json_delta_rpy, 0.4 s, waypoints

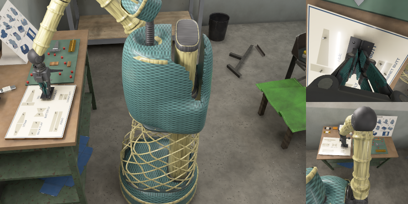R 644 0 53, -1 -1 -100, -100 -6 1, 9. Base. Camera -41 1354 1208, 4 -74 -67, -100 -5 0

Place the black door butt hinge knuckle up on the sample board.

{"arm": {"position": {"x": 0.7, "y": 0.5, "z": -13.0}, "grip": 0.00}}
